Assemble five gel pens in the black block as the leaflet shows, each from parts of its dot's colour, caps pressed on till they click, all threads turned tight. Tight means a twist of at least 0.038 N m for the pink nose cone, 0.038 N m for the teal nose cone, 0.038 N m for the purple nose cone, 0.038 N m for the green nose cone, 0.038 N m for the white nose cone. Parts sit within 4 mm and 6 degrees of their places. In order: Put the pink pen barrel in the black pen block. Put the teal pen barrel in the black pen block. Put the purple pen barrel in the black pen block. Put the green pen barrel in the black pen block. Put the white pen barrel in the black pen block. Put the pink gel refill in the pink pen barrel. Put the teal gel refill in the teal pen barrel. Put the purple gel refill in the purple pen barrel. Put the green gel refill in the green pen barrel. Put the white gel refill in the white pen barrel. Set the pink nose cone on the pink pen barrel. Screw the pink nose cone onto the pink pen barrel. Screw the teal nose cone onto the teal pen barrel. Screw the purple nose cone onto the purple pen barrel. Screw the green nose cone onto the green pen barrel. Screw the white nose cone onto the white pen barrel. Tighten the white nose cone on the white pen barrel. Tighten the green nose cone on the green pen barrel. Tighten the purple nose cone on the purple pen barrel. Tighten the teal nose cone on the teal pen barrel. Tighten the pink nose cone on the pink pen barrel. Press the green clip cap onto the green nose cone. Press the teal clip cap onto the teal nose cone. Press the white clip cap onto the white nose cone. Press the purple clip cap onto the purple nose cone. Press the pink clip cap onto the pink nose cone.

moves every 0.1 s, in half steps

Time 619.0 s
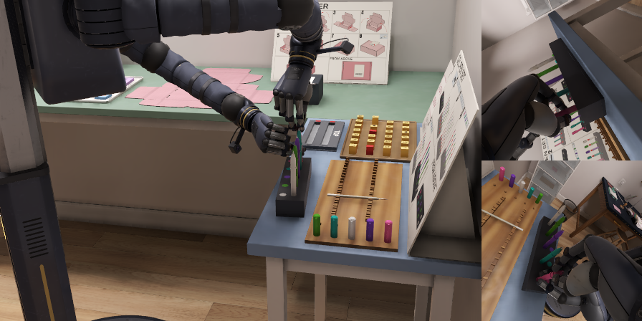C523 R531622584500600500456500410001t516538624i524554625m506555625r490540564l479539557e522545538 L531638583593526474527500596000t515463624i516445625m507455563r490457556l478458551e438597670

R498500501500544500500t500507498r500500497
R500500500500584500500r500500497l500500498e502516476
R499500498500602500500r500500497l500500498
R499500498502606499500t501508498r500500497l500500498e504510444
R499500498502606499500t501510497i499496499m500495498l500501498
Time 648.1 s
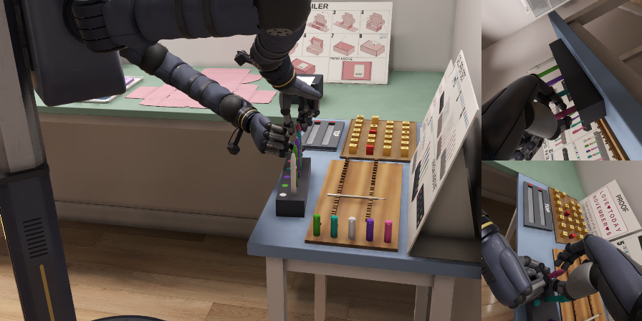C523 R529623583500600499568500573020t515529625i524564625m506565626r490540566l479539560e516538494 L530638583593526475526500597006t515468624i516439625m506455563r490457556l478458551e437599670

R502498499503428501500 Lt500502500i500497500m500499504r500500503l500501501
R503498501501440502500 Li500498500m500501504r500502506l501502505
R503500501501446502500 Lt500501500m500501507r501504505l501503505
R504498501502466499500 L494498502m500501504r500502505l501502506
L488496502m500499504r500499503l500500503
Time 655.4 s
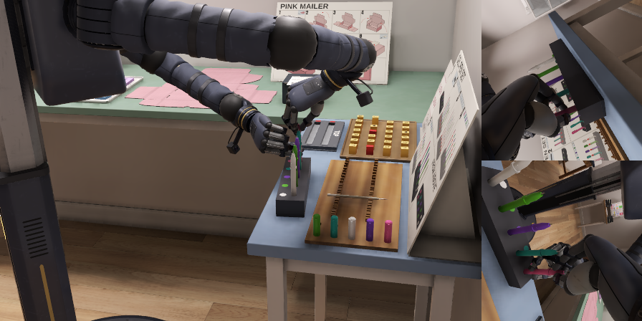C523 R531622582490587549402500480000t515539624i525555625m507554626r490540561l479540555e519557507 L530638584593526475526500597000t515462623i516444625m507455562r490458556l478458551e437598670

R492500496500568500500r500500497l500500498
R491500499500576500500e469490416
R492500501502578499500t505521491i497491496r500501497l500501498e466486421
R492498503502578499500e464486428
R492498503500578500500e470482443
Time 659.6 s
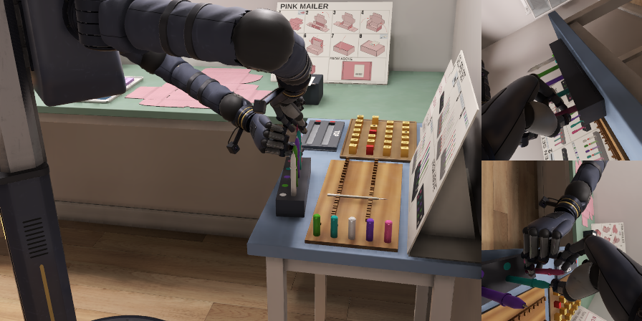C523 R530622582543586527446501584020t515529624i524565626m506565625r490540566l479539560e507550479 L530638584593526475526500597000t516463623i516444625m507455562r490457556l478458551e437598670

R501502497501460502500e499534504
R502500499500454500500e501544508
R503502497500434500500
R507502495500414500500
R508502497500404500500i500499499
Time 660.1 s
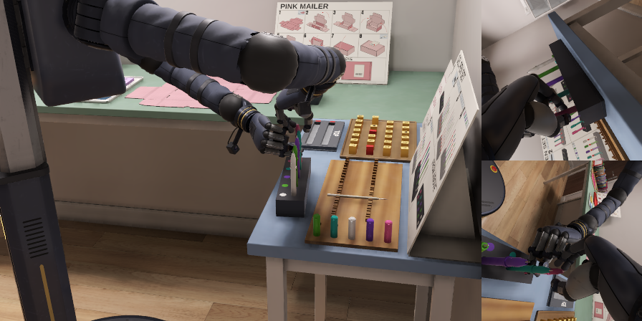C523 R531622582521587545409500542020t515529624i523564626m506565625r490540566l479539560e510559485 L530638583593526475526500597000t515463623i516444625m507455562r490457556l478458551e437598670

R506502500500412500500t500504500i500494499m500496500
R505500502500448500500i500495500 L500500500500500500500
Rt500504500m500496500
R499500498497498499500t500504500i500496500m500496500
Rt500504500i500495500m500496500
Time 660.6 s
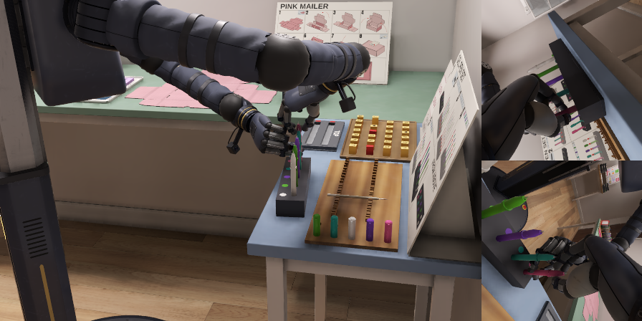C523 R531622582500586550400499502010t515534624i524558625m506560625r490540566l479539560e515562497 L530638583593526475526500597000t516463623i516444625m507455562r490457556l478458551e437598670

Rt500504500i500495500m500496500
Rt500500501i500499500m500495500
Rt500499500i500501500
Rm500495500
Rt500505499i500498500m500499500
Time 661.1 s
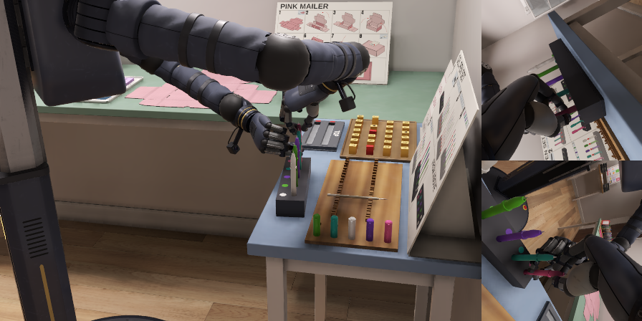C523 R531622582500587550400500502006t515534625i524556626m506554626r490540566l479539560e515562497 L530638583593526475526500597000t516463623i516444625m507455562r490457556l478458551e437598670

Rt501513497i499494498m500497498r500500498l500500498
Rt502516495i498492497m499496497r500500497
R500500500500504500500t501512496i498494497l501500497 Lt504468484
R498500501500518500500t502513496i498493498m499494497r500500497l501500497
R496500501500536500500t502514495i498492497m500493496r500500497
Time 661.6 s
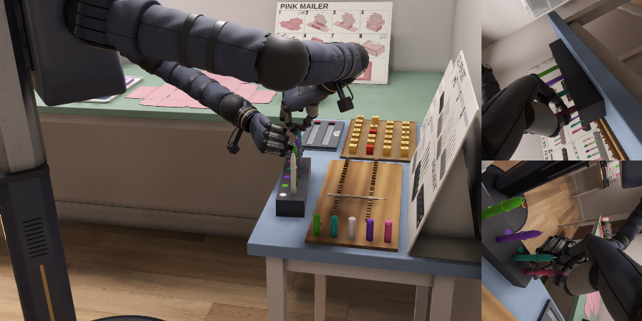C523 R531622582503587550400500508002t514538624i524555625m505554625r490540563l479539557e515562495 L530638584593526475526500597000t516463623i516444625m507455562r490457556l478458551e437598670

R494500500500556500500t503515494r500500497l500500498
R494500500499568498500t503517493i498491496m500491495r500500497l500500498e470486438
R494500500499572498500t504520492l500500498
R494500502502572499500i498491496m499490495r500501497l500501498
R495500504502564499500t505517494i499493498m499492496l500501498
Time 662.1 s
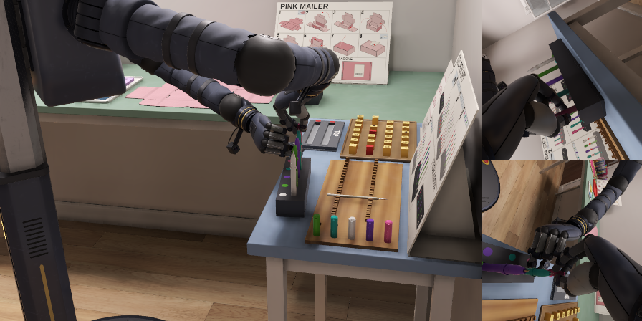C523 R530623582532587537423501564000t512538624i523553624m506554625r490540559l479540553e507559481 L530638583593526475526500597000t515463624i516444625m507455562r490457556l478458551e437598670

R495500504502556499500t506519493i498493497m499491495r500501498l500501498
R497500503502552499500t506515495i499495498m500492496r500501498e494480489
R495500504501548502500t505514495m501494497l500501499
R498500505501546502500r499501499e495516498
R498500505500548500500t505515495m500494497r499502499
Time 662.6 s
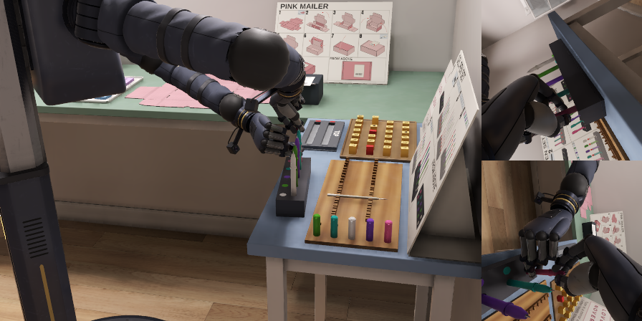C523 R530623583545587519462500592000t511539624i524552624m506554625r490542556l478541551e505557478 L530638583593526475526500597000t515463624i516445625m507455562r490457556l478458551e437598670

R499500504499556498500t506517494i498494498m499492497e491556505
R500500506499564498500t507520492i497493497m499490495
R502500506499570498500e505564534
R505500507501570497500t506516494i498495498m500491496
R504498505501548497500t503506498i500498499m500496498
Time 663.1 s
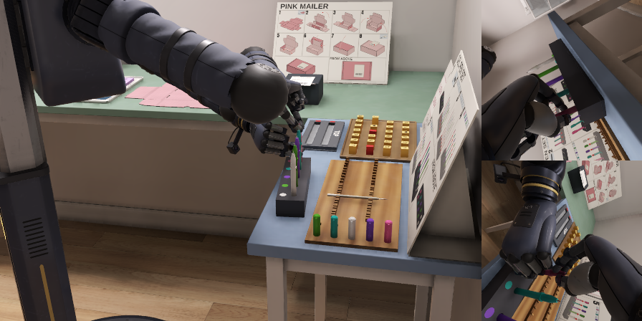C523 R529623583549587493513501599000t510539623i523552624m506556625r490543556l478541551e506572484 L530638583593526475526500597000t515463624i516445625m507455562r490457556l478458551e437598670

Rt501499500i501501500m500499500
R499498498499504498500t501498500i500503500m499501499
Rt501497500i500504500m499502499 L498500501
R500500500t501496500i500505500m500503499
Rt503493500i501511501m500507500r500499502l501498502
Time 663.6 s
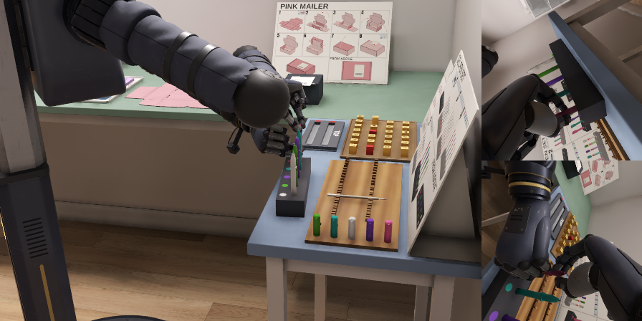C523 R530622583548587486528500596006t510536623i524555624m506559625r490543556l478541551e506574486 L530638583593526475526500597000t515463624i516445625m507455562r490457556l478458551e437598670

Ri501512501m500506500r500498506l501498505
Rt503496500i500509501m500504500r500498504l500499504
Rt502498501i499502501r500497504l500499503
Rt502499501r500498504l500500502
hold
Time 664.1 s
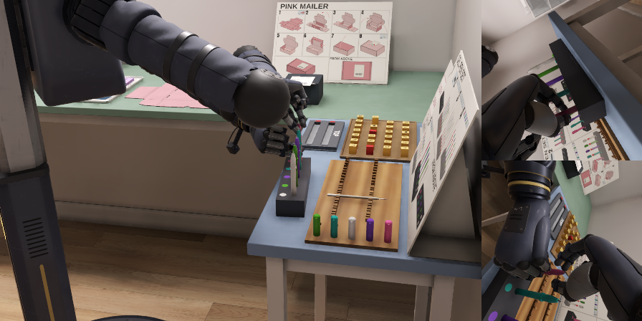C523 R530622583548587486528500596021t514529624i524565626m506565625r490539562l478539556e506574486 L530638583593526475526500597000t515463624i516445625m507455562r490457556l478458551e437598670

Rl501500502
Rr500501502
Rl500500502
Rl500500502
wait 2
R500502500
hold
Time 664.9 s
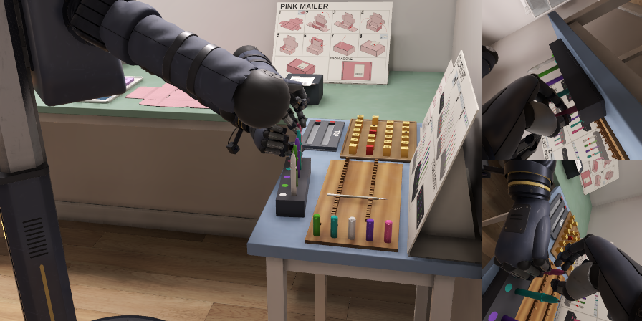C523 R530622583548587486527500596020t515529625i524565626m506565625r490540566l478539560e506574486 L530638583593526475526500597000t515463624i516445625m507455562r490457556l478458551e437598670

hold
hold
R499500498500462500500
R498502494498426501500
R501500489500426500500e489438457
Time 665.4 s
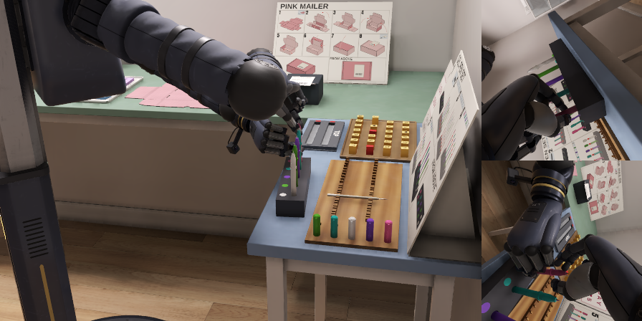C523 R530623583550587502493501600020t515529625i524565626m506565625r490540566l478539560e505569480 L530638583593526475526500597000t515463624i516445625m507455562r490457556l478458551e437598670

R502498493503442501500e497446473
R503498497503450501500
R503498497501450502500
R505498496500450500500
R505498496500452500500
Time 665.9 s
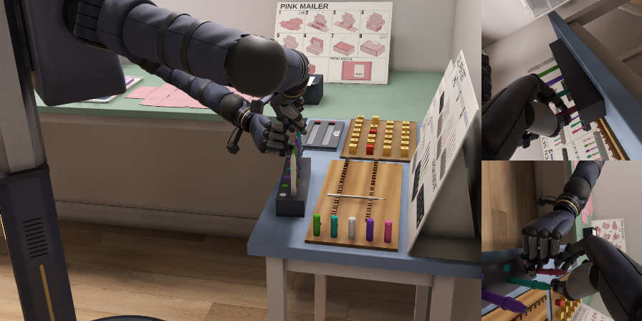C523 R530623582543587526448501585020t515529625i524565626m506565625r490540566l478539560e505558477 L530638583593526475526500597000t515463624i516445625m507455562r490457556l478458551e437598670

R503500497500452500500e503516509
R504500499500448500500e503534514 Lt505466483i507531483
R503502497501432502500
R506500498501416502500
R508500499500406500500
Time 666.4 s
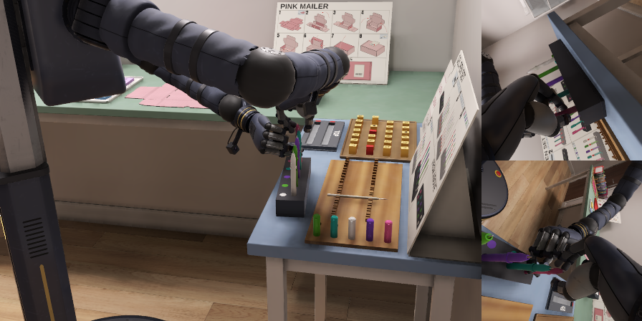C523 R531622582518587547407500537020t515529625i523564625m506565625r490540566l478539560e508565484 L530638583593526475526499597000t515463624i516444625m507455562r490457556l478458551e437598670

R506502500500408500500t500504500i501496500m500498501e543512587
R504500501500440500500t500506500i501495500m500496500
Ri500494500m500495500
R497500499497496499500t500505500i500494500m500495500
Rt500505500i500494500m500495500
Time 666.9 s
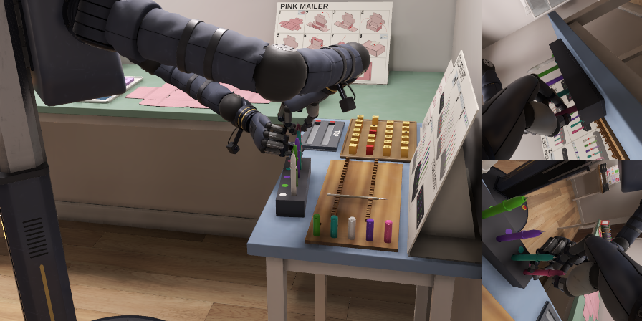C523 R530622582500586550400499502008t515535625i524557626m506559625r490540566l478539560e514567497 L530638583593526475526500597000t515462624i516444625m507455562r490457556l478458551e437598670

Rt500505500i500494500m500495500
Rt500500499i499499500m500495500
Ri499500499m500495500
Rt500502499i499498499m500499500
Rt501512497i499492498m500498498l500500499
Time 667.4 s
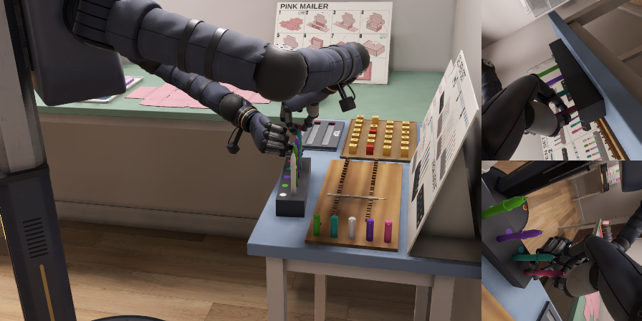C523 R531622582500587550400499502005t515535625i524556626m506554626r490540566l478539560e514567497 L530638584593526475526500597000t515462624i516444625m507455562r490457556l478458551e437598670

Rt502519495i498489497m500496497r500500497l501500497
Rt502518494i498489496m500494496
R501500502500502500500r500500497
R500500500500516500500r500500497l501501498
R497500499500534500500l501501498
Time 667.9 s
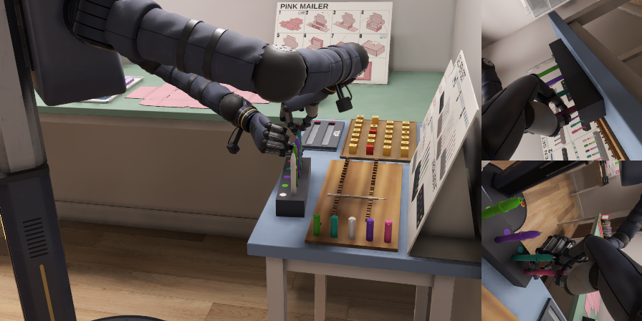C523 R531622582505587549401499510000t513539624i525554626m506554625r490540562l479540556e514566496 L530638584593526475526500597000t515462624i516444625m507455562r490457556l478458551e437598670

R494500500500552500500t504515495r500500497l500500498 Lt505468483i507532481
R492500501499566498500t505516494i497490496m499493496r500500497l500500498
R492502503501572497500t505518493i496489496m499492496l500500498e468482439
R493502505502572499500t504521492m499491496r500501497l500501498e475476452
R495500504502566499500t505521491m500490495l500501498
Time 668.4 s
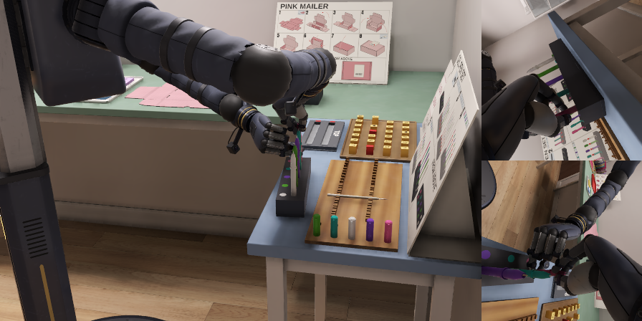C523 R530623582534587536426501567000t511539624i524551625m505555625r490540558l479540553e507563481 L530638584593526475526500597000t516464624i516445625m507455562r490457556l478458551e437598670

R495500504502560499500
R497500503500556500500m500489494r500501499l500501499 Li506530483
R496500506501554502500
R496500506502552499500e490524497
R498502505500556500500t509519493i498493497m499490495r499502499e488550502
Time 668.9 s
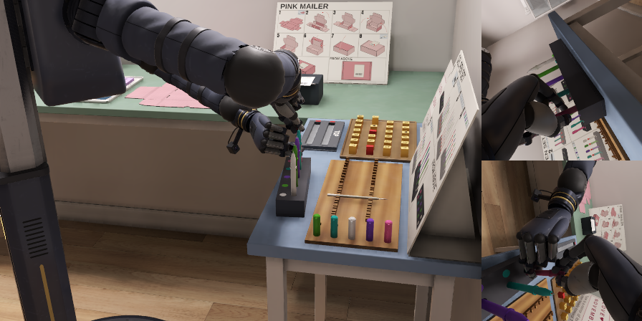C523 R529623583547587515468500595000t509539624i523550625m506556625r490541556l478542551e504562477 L530638584593526475526500597000t516464624i517445625m507455562r490457556l478458551e437598670

R500502506500564500500t510522492i498493497m499488494
R503500508499570498500
R505500507499574498500
R506500506501562497500t505512496i499496499m500493497
R503500503501534497500t501501500i499500500m500499500
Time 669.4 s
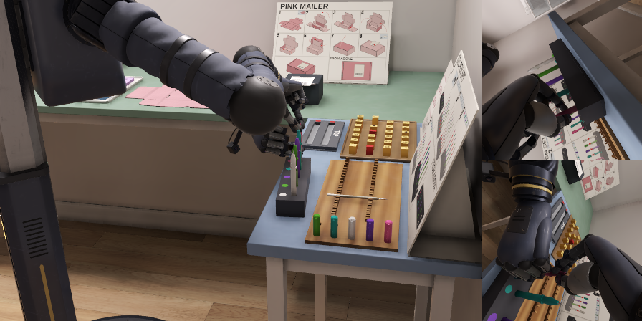C523 R529622584547587488526499597000t510539624i523549625m507558626r490543556l478542551e504577485 L530638584593526475526500597000t516464624i517445625m507455562r490457556l478458551e437598670

R502500499t500498500i500502500m500500499
Rt501497499i500505500m499501499
Rt501497499i501506500m499503499
Rt502494500i501510501m500506500r500499502l500500501
Rt503492501i501514501m500506500r500498504l501498503
